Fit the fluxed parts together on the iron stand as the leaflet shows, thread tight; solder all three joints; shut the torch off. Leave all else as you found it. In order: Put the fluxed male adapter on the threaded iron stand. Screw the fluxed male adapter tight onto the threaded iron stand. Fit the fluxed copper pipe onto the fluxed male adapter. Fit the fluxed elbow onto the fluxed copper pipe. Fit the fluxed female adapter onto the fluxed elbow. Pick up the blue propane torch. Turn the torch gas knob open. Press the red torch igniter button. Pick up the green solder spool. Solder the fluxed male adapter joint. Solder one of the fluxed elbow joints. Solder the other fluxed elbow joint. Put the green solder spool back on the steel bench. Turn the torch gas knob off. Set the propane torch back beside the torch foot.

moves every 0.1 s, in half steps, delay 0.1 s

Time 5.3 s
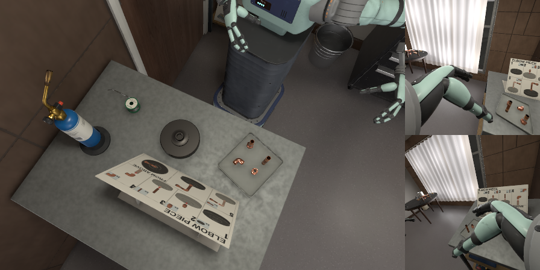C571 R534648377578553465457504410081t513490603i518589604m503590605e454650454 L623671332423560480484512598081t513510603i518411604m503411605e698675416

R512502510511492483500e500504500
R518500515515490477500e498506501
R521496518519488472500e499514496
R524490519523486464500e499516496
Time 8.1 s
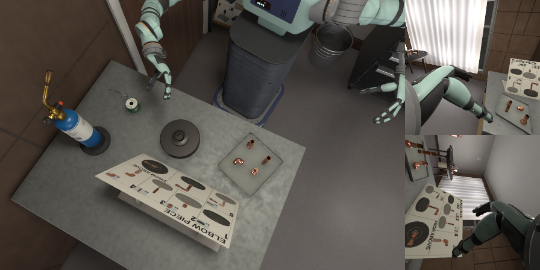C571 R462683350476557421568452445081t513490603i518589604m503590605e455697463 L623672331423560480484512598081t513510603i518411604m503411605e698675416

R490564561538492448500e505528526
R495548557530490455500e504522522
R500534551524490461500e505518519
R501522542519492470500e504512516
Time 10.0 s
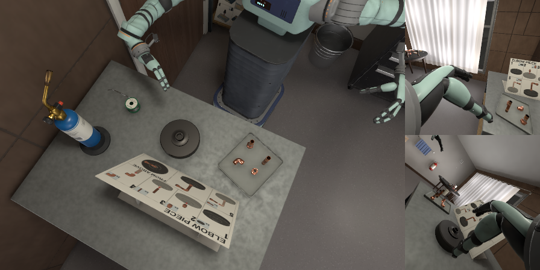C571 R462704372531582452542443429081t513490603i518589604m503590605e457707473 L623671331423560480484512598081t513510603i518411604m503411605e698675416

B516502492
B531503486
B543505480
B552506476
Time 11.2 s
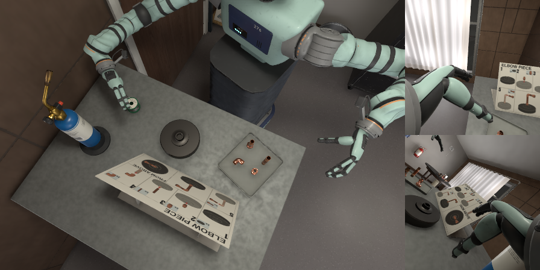C571 R430704354524582448533443425081t513490603i518589604m503590605e438707456 L584671293421560490497512599081t513510603i518411604m503411605e670675369

hold
hold
hold
hold
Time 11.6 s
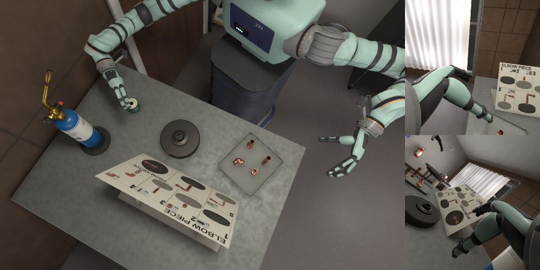C571 R429704354524582448533443425081t513490603i518589604m503590605e438707455 L584672293421560490497512599081t513510603i518411604m503411605e670675367

hold
hold
hold
Lm500501500
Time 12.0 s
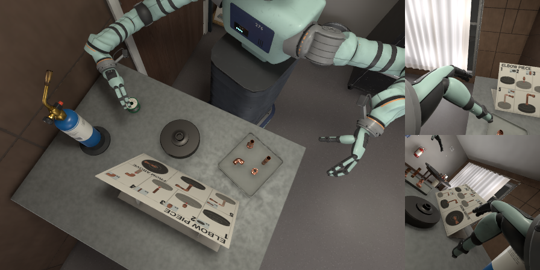C571 R430704355524582448533443425081t513490603i518589604m503590605e438707455 L585671294421560490497512599081t513510603i518411604m503411605e670675368

Li498500500m500513500
Li497500500m500540488
Li496500500m501546471
Li497500500m502534461
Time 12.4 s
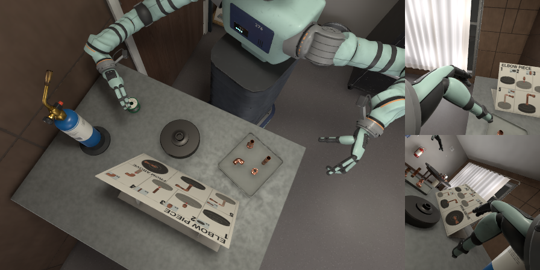C571 R430704354524582448533443425081t513490603i518589604m503590605e438707455 L584671293421560490497512599072t513510603i516411604m503440599e670675368

Lm502514470
Lm501504485
hold
hold
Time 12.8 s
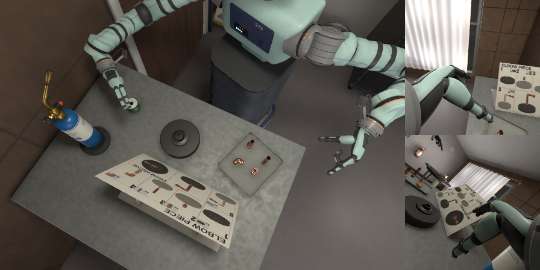C571 R430704354524582448533443425081t513490603i518589604m503590605e438707455 L584671293421560490497512599061t513510603i513411604m505463563e670675368

L501498502
L496504501503500501500e497506491
L488516502509502501500e496518482
L475528503513506502500e491532469
Re500502500 L465538504518508502500e482538457
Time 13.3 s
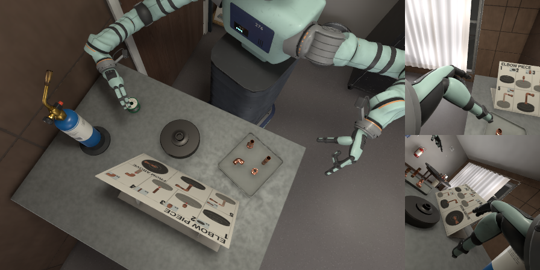C571 R430704355524582448533443425081t513490603i518589604m503590605e438706455 L583674293420560493498509600061t513510603i513411604m505463563e670677366

L453546506523510500500e476544445
L441550509525512497500e468548435
L430550513526514495500e458546426
L422548520524518489500e449538419
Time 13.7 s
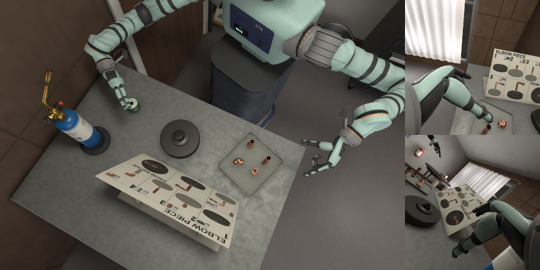C571 R430704354524582448533443424081t513490603i518589604m503590605e438707455 L572684295420560509505493600061t513510603i513411604m505463563e664687354

L420546525520520484500e442534417
L420538527515520477500e434522413
L425530527509518473500e428510414
L432522525502516471500e428496420
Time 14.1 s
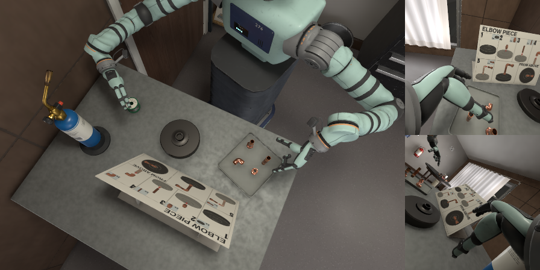C571 R430704354524582448533443425081t513490603i518589604m503590605e438706455 L555695300431566529517476595061t513510603i513411604m505463563e651695336

L441516519498514471500e431486427
L454508515493512470500e434478437
L466502510488508473500e440474447
L474496505485506476500e448472457
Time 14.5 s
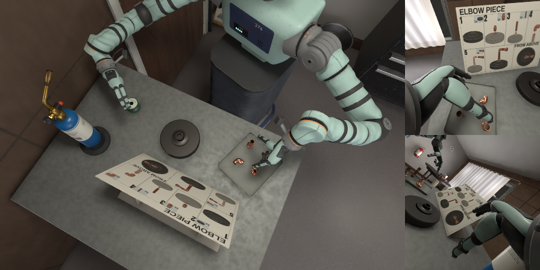C571 R430704354524582448533443425081t513490603i518589604m503590605e438706455 L542701304451580535522472594061t513511603i513411604m505463563e636692320

L481492501486504480500e460474466
L487492498488502485500e468478476
L493492498492500490500e475486484
L497492499496500495500
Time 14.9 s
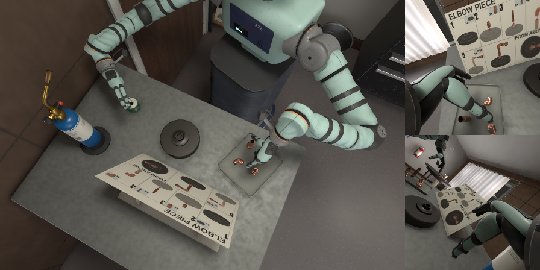C571 R430704354524582448533443425081t513490603i518589604m503590605e438706455 L538701304466590527520479596061t513511603i513411604m505463563e627686313

L501496502497500499500
hold
hold
hold
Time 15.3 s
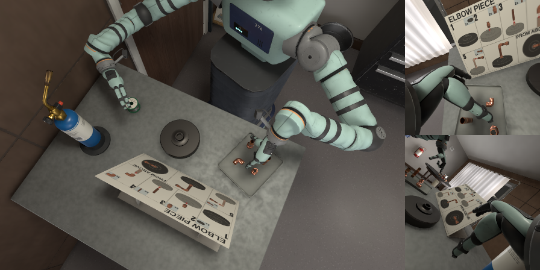C571 R430704355524582448533443425081t513490603i518589604m503590605e438707455 L537700304468591525520480596061t513511603i513411604m505463563e625685312

hold
L501496502
L501494502
hold
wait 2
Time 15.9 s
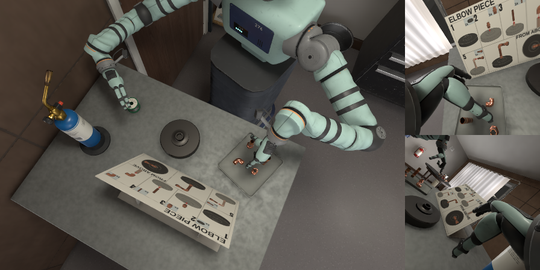C571 R430704354524582448533443425081t513490603i518589604m503590605e438707455 L537700304468591525520480596061t513511603i513411604m505463563e625684312

L510506498495498493500t500495501i500505501
L517514494491496486500t500489501i500510501
L522522490487494481500t500488501i500512501
L527528486485492478500t500488500i500513500
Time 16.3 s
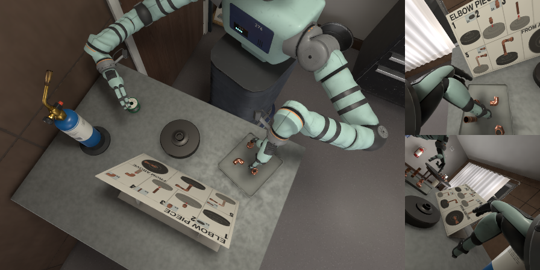C571 R430704354524582448533443425081t513490603i518589604m503590605e438707455 L540703303474594520516484597049t513503605i513419605m505463563e626683312

L529530485485490476500t500489500i500513500
L528530483482490475500t500488500i500510500
L523530487484492478500t500489500i500510500m500500499e487504494
L518532491487492481500t499500500i500501500
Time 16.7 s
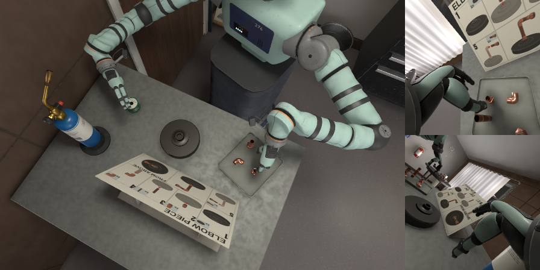C571 R430704355524582448533443425081t513490603i518589604m503590605e438707455 L546710298491599507507494600028t513489605i513434605m505463563e626679311

L511532496491494486500t500502500i500501500
L504530501495498491500t500499500i499499500
L501518502496498495500t500498500
L501504502m500500501
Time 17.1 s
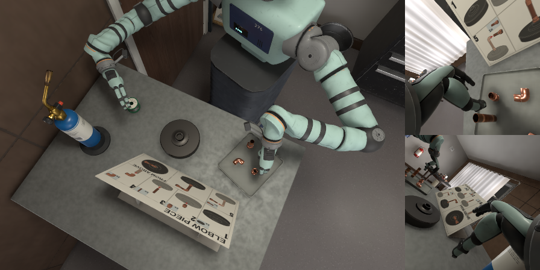C571 R430704354524582448533443425081t513490603i518589604m503590605e438707455 L548718297500600500503500600025t513487605i513436605m505463562e623682310

L501498504500500500500
hold
hold
hold
L500520500500502500500t500497500i500503500
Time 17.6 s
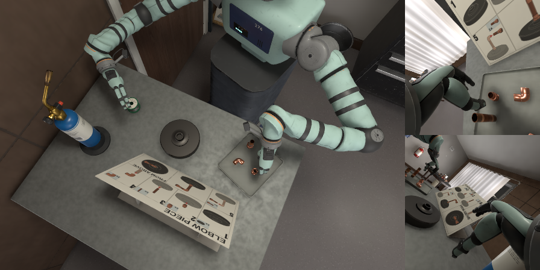C571 R430704355524582448533443425081t513490603i518589604m503590605e438707455 L548718297500600500503500600025t513487605i512436605m505463563e623682310

L499542496500506500500t501493499i501507499m500500498
L499548496500506500500t500499500i501500500m500500499e501552515
L497548499500506500500i500498500
L498538501m500500501
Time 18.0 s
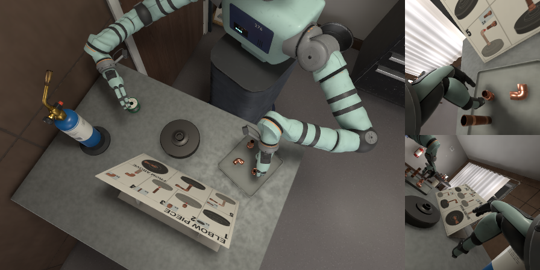C571 R430704354524582448533443425081t513490603i518589604m503590605e438707455 L547727296500600501507499600020t513483604i513439605m505463562e624689312

L500526500
L500522500
L501520502
L501520504
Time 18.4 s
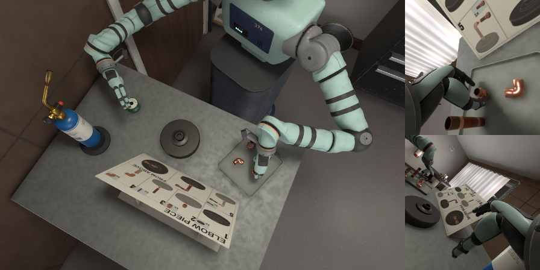C571 R430704355524582448533443425081t513490603i518589604m503590605e438707455 L547734296500600500508500600022t513485605i513437605m505463562e624695314

L501518502
L501510502
hold
hold
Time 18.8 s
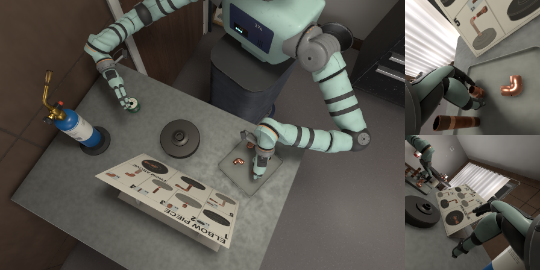C571 R430704354524582448533443425081t513490603i518589604m503590605e438707455 L547738296500600500508500600022t513485605i513437605m505463562e624698315

hold
L503496501t500494500i500505500
L502496499
Lt500494500
Lt500495500i500504500
Lt500495500i500504500
